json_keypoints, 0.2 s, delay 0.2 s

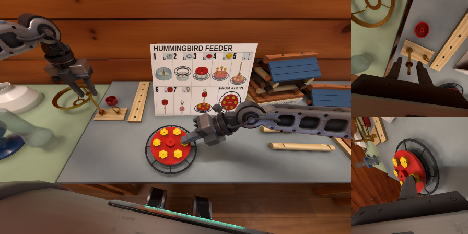R 311 11 73, -14 74 -66, 13 -64 -76, 0. L 414 417 140, 0 0 -100, 34 -94 0, 39. Base. Head 10 52. Camera 114 12 446, 61 10 -78, 17 -99 0
{"right": {"points": [327.1, -77.9, 151.7, 309.6, 17.7, 80.6, 312.2, 4.8, 65.5]}, "left": {"points": [414.3, 416.4, 260.3, 424.2, 389.1, 140.2, 404.1, 444.5, 140.5]}, "base": [0.0, 0.0, 0.000], "head": [0.168, 0.901]}

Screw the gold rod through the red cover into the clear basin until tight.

{"right": {"points": [327.2, -76.8, 145.3, 309.6, 17.8, 72.8, 312.1, 4.7, 57.9]}, "left": {"points": [414.4, 416.2, 259.4, 417.6, 407.2, 139.3, 410.8, 426.0, 139.4]}, "head": [0.167, 0.899]}
